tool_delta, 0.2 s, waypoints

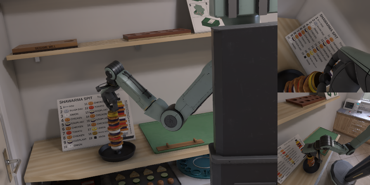R -179 489 1426, 15 98 9, -51 0 86, 16, tips 23 31 129, 23 78 130, 8 54 77, -13 51 69. Base. Camera 1617, -3 28 96, 100 9 0

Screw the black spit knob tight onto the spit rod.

R501504500486500418505t499497500i499506500m500498511r500498510 B500500500
